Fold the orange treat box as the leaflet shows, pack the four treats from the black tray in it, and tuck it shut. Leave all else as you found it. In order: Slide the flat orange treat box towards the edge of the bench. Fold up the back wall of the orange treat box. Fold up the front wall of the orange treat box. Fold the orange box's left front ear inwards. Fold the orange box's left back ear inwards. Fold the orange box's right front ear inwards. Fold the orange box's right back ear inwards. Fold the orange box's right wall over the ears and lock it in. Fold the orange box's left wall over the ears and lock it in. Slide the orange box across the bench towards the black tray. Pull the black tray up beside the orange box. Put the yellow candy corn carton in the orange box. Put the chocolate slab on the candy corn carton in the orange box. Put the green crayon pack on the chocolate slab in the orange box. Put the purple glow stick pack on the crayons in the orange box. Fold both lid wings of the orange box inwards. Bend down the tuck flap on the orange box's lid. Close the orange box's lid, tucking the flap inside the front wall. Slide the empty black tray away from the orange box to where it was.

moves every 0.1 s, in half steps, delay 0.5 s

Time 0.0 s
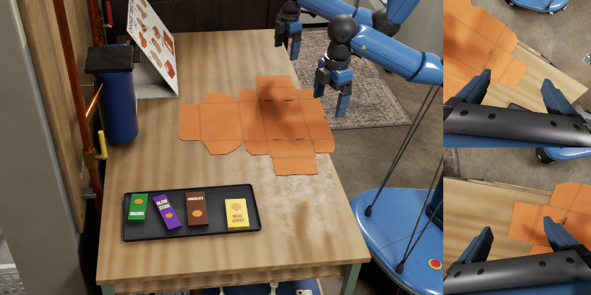C540 R559730660500600500544500410094e633688635 L576707546500600500544500410094e651673537

hold
B502498497
B507493488
B514485476
B520478466
B525473458
B528470452
R498502502 B530467449
B530467448
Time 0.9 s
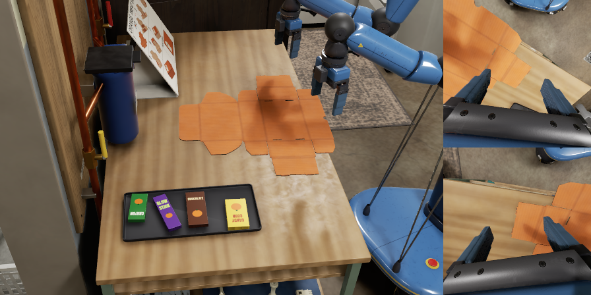C540 R559729664499600500542501409094e632688637 L573707550500600500542500409094e649673538

B528469451
B524473457
B520478464
B515484473
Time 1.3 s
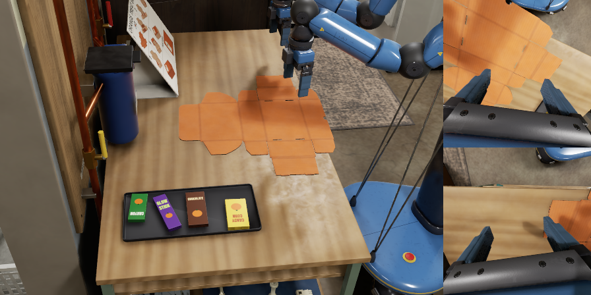C540 R554730690500600500529500404094e625688651 L552708575500600500529500404094e629673551

B509491485
hold
hold
hold
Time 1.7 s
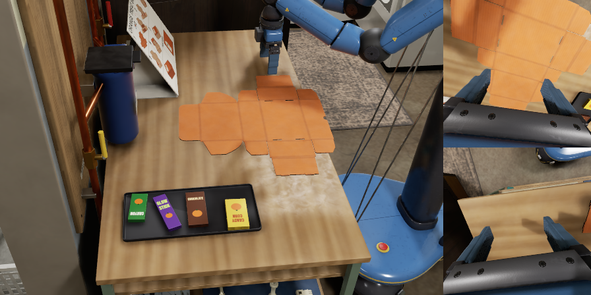C540 R554731717500600500515500401094e618688669 L536708604500600500515500401094e607673570

L502498499
hold
hold
hold
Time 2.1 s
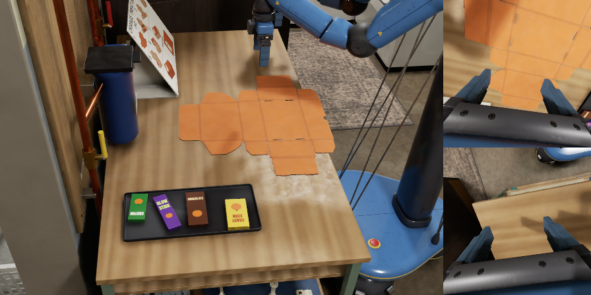C540 R555731725500600500511500401094e617688676 L532708612500600500511500401094e600673577

hold
hold
R493504479501500502460 L501510478501500502460
R484510457500500504460 L499524457500500504460
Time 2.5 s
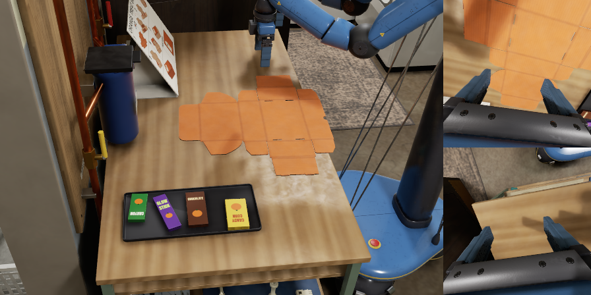C540 R555730724500600500511500401094e617688676 L533707611500600500511500401094e601673577

R474516433499502507460 L500538433499502507460
R466520414499502509460 L499548416499502509500
R465524406500502511460 L500552407500502511500
R465522406498502512460 L502550406498502512460
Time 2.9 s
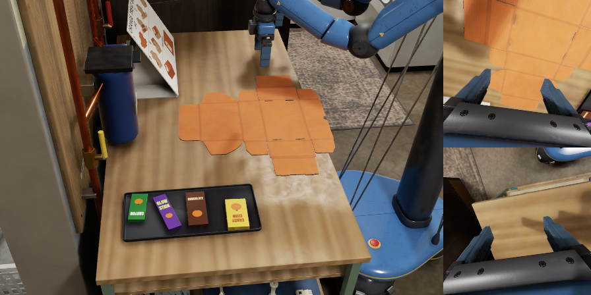C540 R555730724500600500511500401094e617688676 L533707611500600500511500401094e601673577

R465522406498502512460 L502550406498502510460
R464524409498502510460 L501552409498502510460
R464524409498502510464 L499552409498502512460
R463524407498502512500 L498552408498502512500
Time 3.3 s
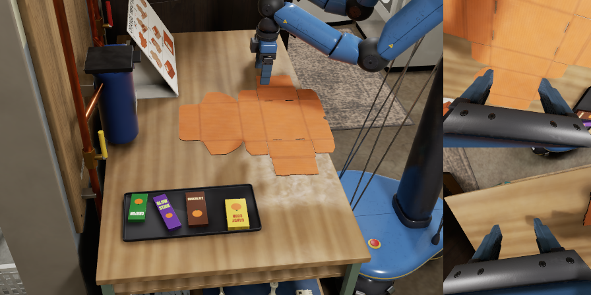C540 R549734707494600500510501401054e620690670 L533717595494600500510500401077e607679569

R463522407498502512500 L500552407498502510500
R463522407498502512500 L502552408498502510500
R465524406498502512500 L501550409500502511500
R466524410498502510500 L500550411500502511500
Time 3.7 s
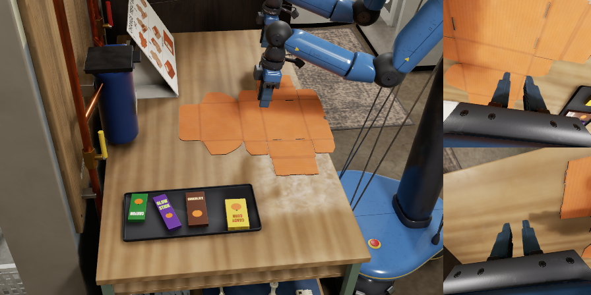C540 R541740687487599499509500400014e624691663 L533728574486599499508500400020e616685559

R467524423499502509500 L500548422498500510500
R474524437499500507500 L500544437499500507500
R485528463498500505500 L500538463
R495530487 L501534487499500503500
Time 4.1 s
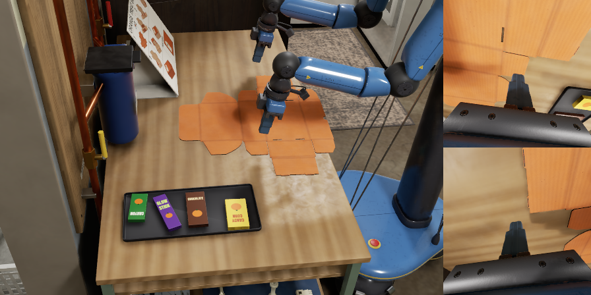C540 R532745666478598499507501400000e625692660 L533740553479598499507500400000e624689552

R499524498 L500524500
R501516502 L501516502
R501508502 L500508500
hold
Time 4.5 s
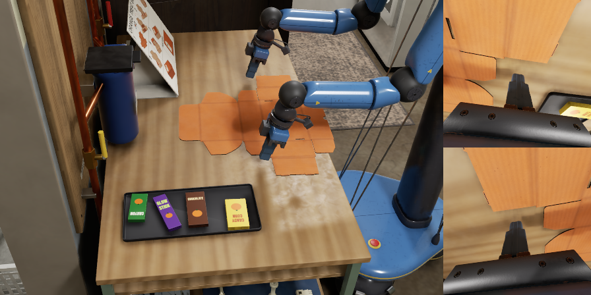C540 R526751650473596499506500400000e622691657 L533751537473596499506501400000e628690548

hold
R507502501 L506502500
R515502500 L515502500
R527502502 L531502502
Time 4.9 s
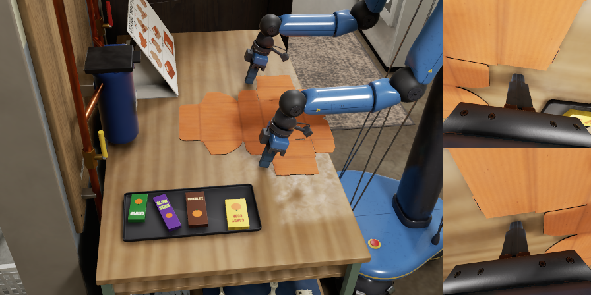C540 R526755649472596499506500400000e622691656 L532755537472596499506500400000e628690548

R538502502500498500500 L546502502499498498500
R549502503501496497500 L562502504499496498500
R553502502501494497500 L571502505499496498500
R551502502 L569502504501496497500
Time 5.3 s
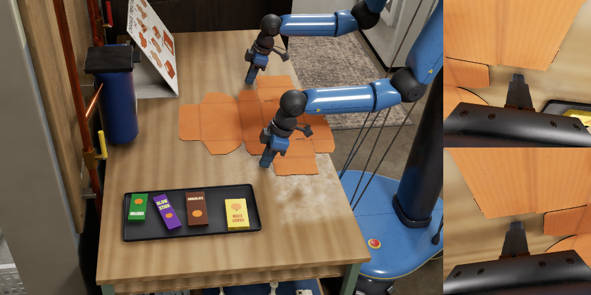C540 R526755649472596498506500400000e622691656 L533755537472596499506500400000e628690548

R546502502499496498500 L562502504502494499500
R533502501499496498500 L546502502500496500500
R520502500 L530502500
R509502501 L513502501
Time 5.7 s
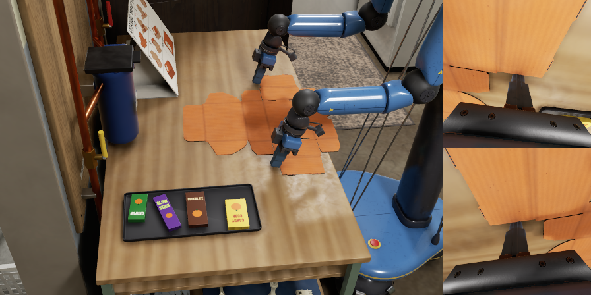C540 R534755650472596498508500400000e629692657 L543755537472596498508500400000e637692549

hold
hold
R496490500500500500540 L500492504500498500500
R487478501500500500540 L498482512499498503500
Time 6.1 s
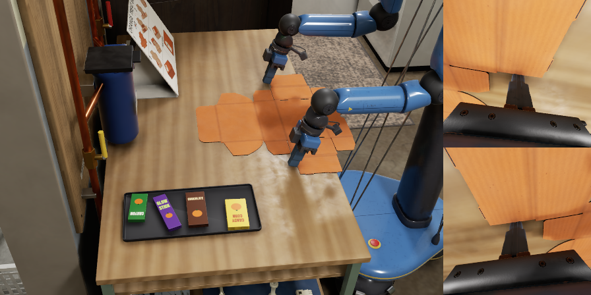C540 R543755650472596497511500401000e638693658 L555755538472596497511500401000e650693550

R479466502497508497540 L501472519500500504500
R475464502492520490540 L506472526500500506500
R479472502485538485540 L518482533500500506500
R488482503480554478540 L535492542500500504500
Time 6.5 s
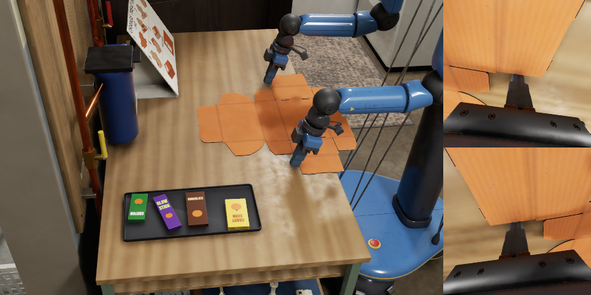C540 R543755650473596497511500401000e639693658 L556755538472596497511500401000e651693551

R492486501477560475500 L542496543500500504500
R494486500474562474500 L543498545500500504500
R494488500474562474500 L543498545500500504500
R492488501476560473500 L543498545500502504500
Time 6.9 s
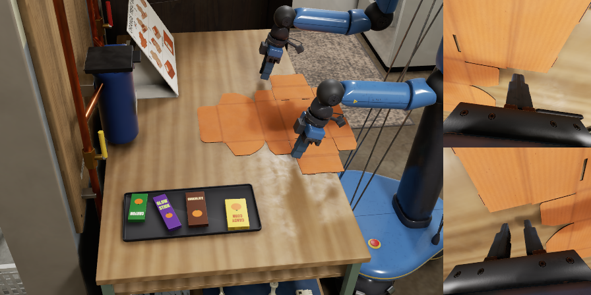C540 R539748650477597496499495400034e634693658 L557750543468595496511500401000e654693551

R492488501476560473500 L543500545500502504500
R494488500474562474500 L541500546500500506500
R494488502475562476500 L542498543
R494488502477562475500 L543498545500500504500
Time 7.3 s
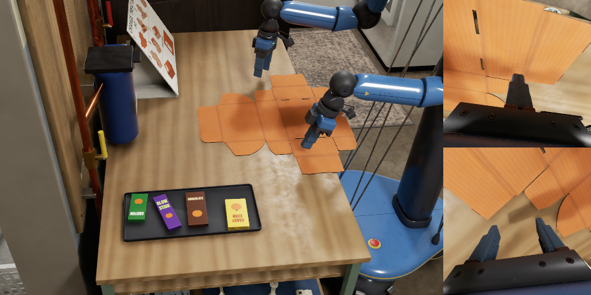C540 R537745651491598484452482414067e623692658 L566749553465594496512500401000e665692550

R492486501476562473500 L543498545500500504500
R492488501476562473500 L543498545500500504500
R494488500476562473500 L542500543502500504500
R495490498476560473500 L539502540502502504500
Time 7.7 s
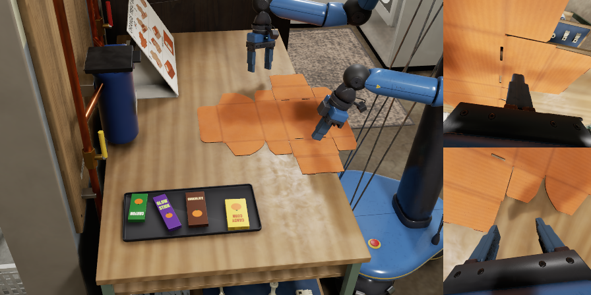C540 R535743651499595467415482450067e616690660 L575749563461592495511500401000e674690545

R497494493476552464500 L528506531
R501500487477544455500 L518510523501500502500
R503504481476540449500 L510516513
R505506476474536444500 L503520507
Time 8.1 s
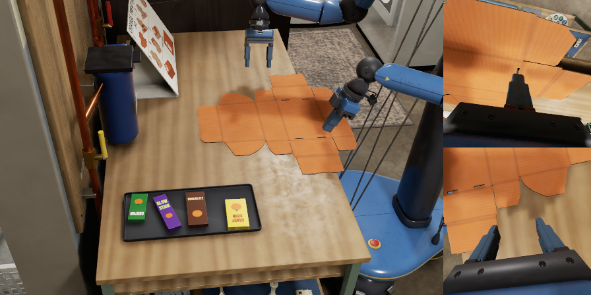C540 R534740651498587451400497498067e613689663 L585748573458591495512499401000e678688536

R507506475473534442500 L500520506
R507506475474532444500 L500520506
R507506475475532445500 L500520506
R506506474478532447500 L502518504
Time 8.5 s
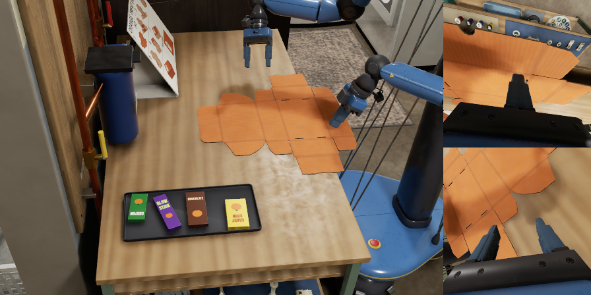C540 R534739649501577436410529533067e611688666 L591750579456590495511500401000e676687530

R508506466482524458500 L502514504
R508506458487516473500 L501510502
R509506449495508487500 L501506502
R509506444498502496500
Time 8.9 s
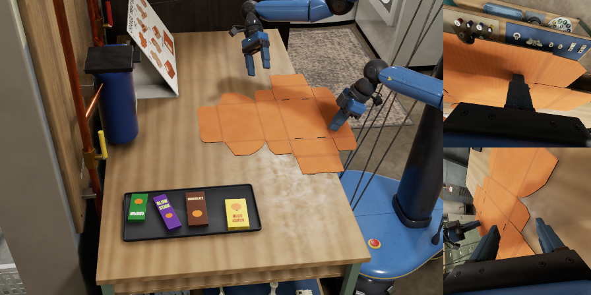C540 R535741643513559420443570543067e602684669 L591755580456590495511500401000e674688530

R508504451
R505504465
R502502484
R501500497
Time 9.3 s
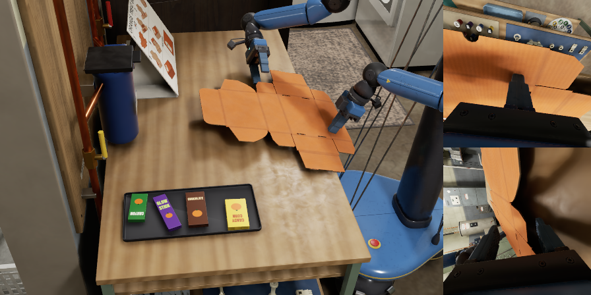C540 R536743635513544411473588540067e598682669 L591757581456590495511500401000e674688530

R500500500
hold
R500498500500500500460 L500500500500500500540
R500498500500500500460 L500500500500500500540
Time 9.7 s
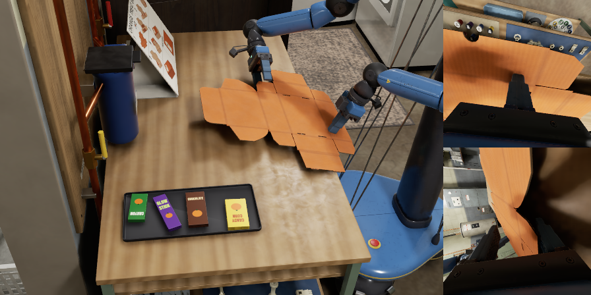C540 R538744626514544411474588540067e601684665 L591758581456590495511500401000e673688530

R500500500500500500460 L500500500500500500540
R500500500500500500460 L500500500500500500540
R500500500500500500460 L500500500500500500536
R500500500500500500463
hold
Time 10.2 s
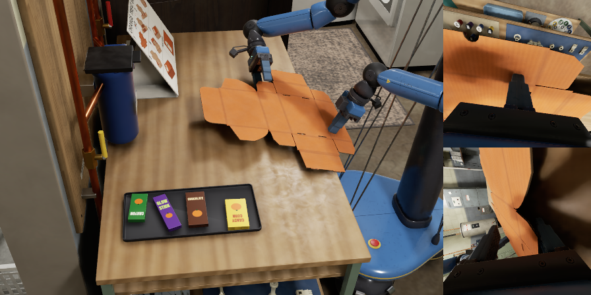C540 R538744626513544411474588540067e601684665 L591758581456590495511500401000e673688530

hold
hold
R500498500
L499498498
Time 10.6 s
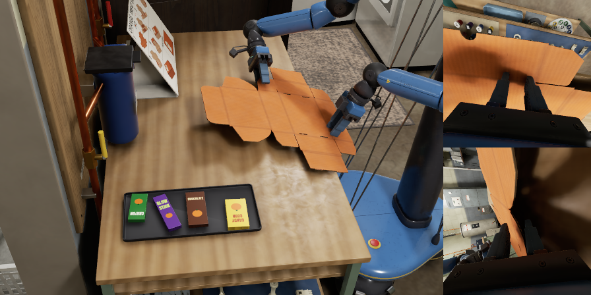C540 R538744626514544411474588540027e601684665 L591758581456590495511500401038e673688530

L501488497
R500500500501500502500 L499476492
R503502501499500509500 L494466476499500498500
R504502500499500518500 L486460456500500496500
R504502500497500529500 L477458436501500493500
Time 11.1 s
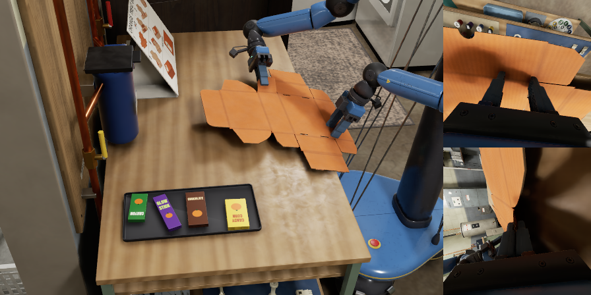C540 R538744625514544411474588539006e601684665 L591758581456590495511500401045e673688530

R504504500496500536500 L470462419501500491500
R507506501495500539500 L466474414501500491500
R507506501495500539500 L462484414501500491500
R509506501494500537500 L459504418499500492500
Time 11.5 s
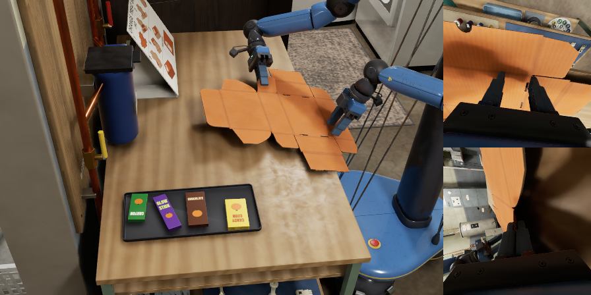C540 R538744626512544411471587539006e602685665 L590753578457590495511500401045e676687530

R509502501493498535500 L459524422498498490500
R509502501492496534500 L461532428500498489500
R511500500492494534500 L464532435501500491500
R512498502491494536500 L474534454
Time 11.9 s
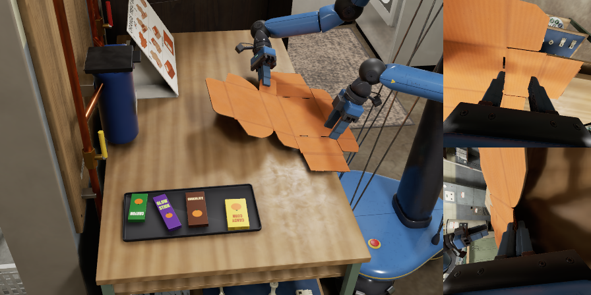C540 R539744626502543410451579537007e610688664 L584745562463593497511501401045e683687542

R513498501491492536500 L486532478
R512498502495494530500 L495524493497500499500
R509498501497496523500 L499516498
R503498501 L500514500
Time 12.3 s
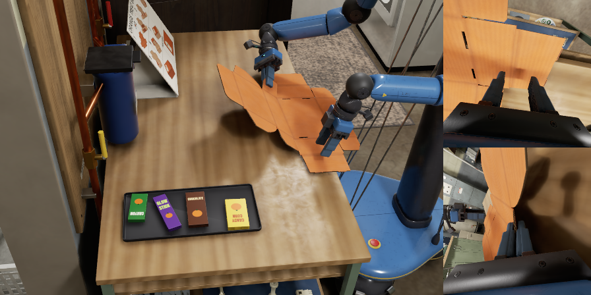C540 R541745626493537407432566532007e616690663 L576749545470595497511501401045e673690552

hold
R498500501501498502500
hold
hold
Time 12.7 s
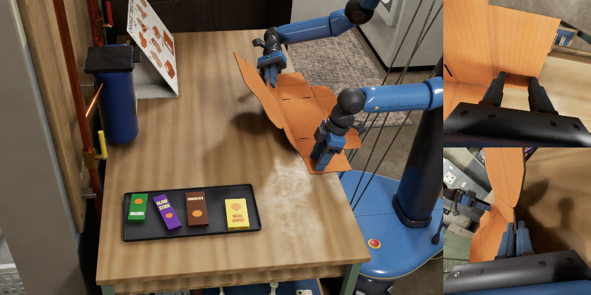C540 R544744626489529405416549525007e619690663 L572755538472596497511500401044e667692553

R503500501501494513500 L496514500
R505500502497490525500 L490514498500502500500
R510500502494484537500 L481514497500504500500
R513500501494478548500 L475514497500504500500
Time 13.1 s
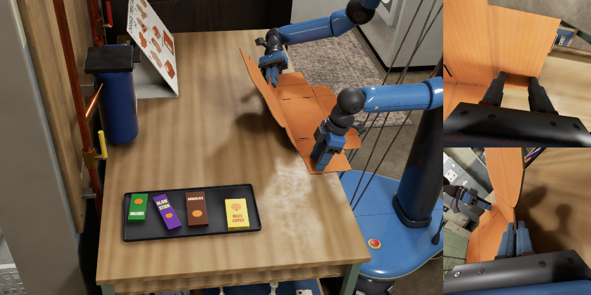C540 R544744626488527404414545523007e619690664 L572755538472596497510500401044e667692553

R515502500493476551500 L473514498500506500500
R513502501495474550500 L473514498
R513502499499470548500 L480514500501502502500
R512504497500468548500
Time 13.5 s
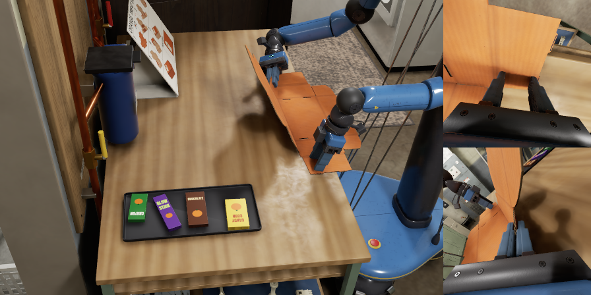C540 R545744627489524403409538519007e618690664 L572755538472596497510500400044e666692553

R512506497505466548500 L492514501
R512506497507466547500
R512508497509470548500
R512510497509474548500 L494514500501500502500
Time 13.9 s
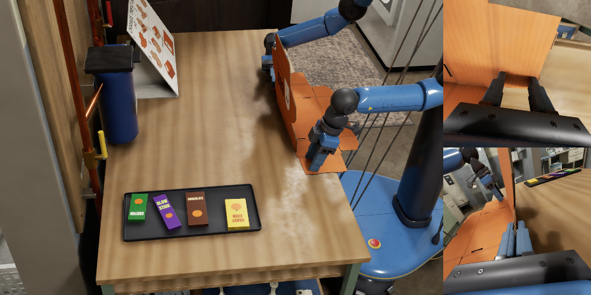C540 R549743628499514401400503502006e611688667 L568755538473596498506500400044e662692552

R512510497510478550500
R511510495509480548500
R509508496508486536500
R505506496505492522500
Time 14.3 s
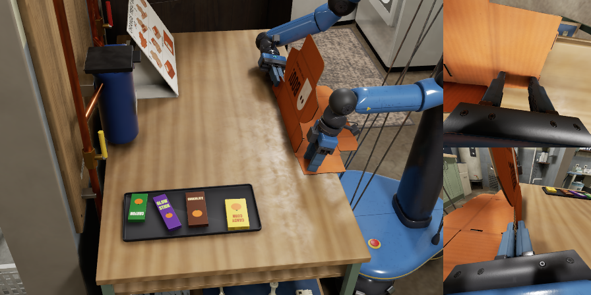C540 R552743628518518403408467477006e603685668 L567755538473596498505500400044e661693552

R502504495503496512500
R500502496502498504500
hold
R498500494500502496500
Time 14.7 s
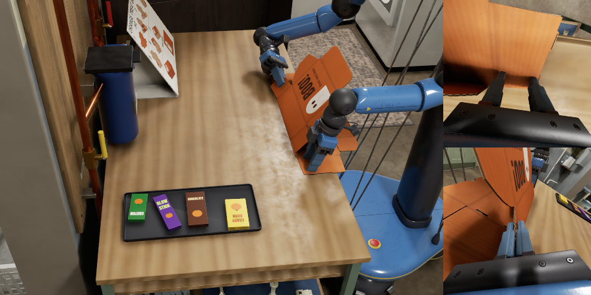C540 R555745628526532409432439460006e607687666 L567755538473596499505500400044e661693552

R493498494497506484500
R490498496496512469500
R485496495494518459500
R482496494494522450500
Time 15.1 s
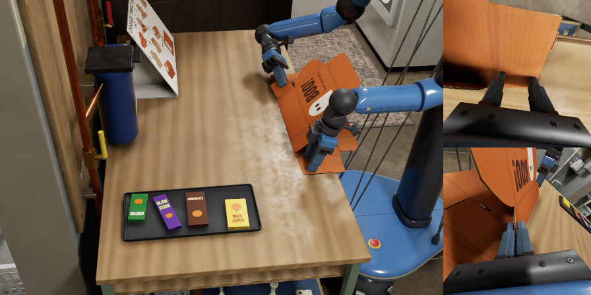C540 R556745628525537410440433456006e610688665 L567755538473596499505500400044e661693552

R481496495495524448500
R481498495498524449500
R480498493501526450500
R480500493502528449500
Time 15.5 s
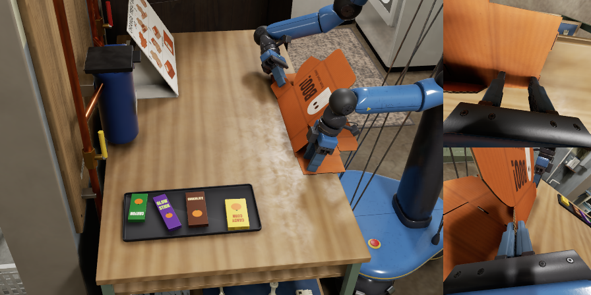C540 R555745628526531409431440460006e607687666 L567755538473596499505500400044e661693552

R482502494505528450500
R482502494506528452500
R484502494505522461500
R487502495503516471500
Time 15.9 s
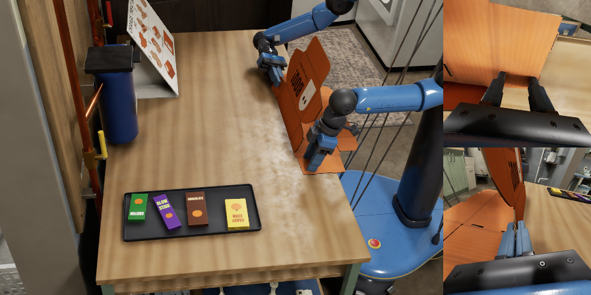C540 R552744628519518404408470476006e601684668 L567755538473596499505500400044e661693552

R491502495502510484500
hold
hold
R498500496499500498537
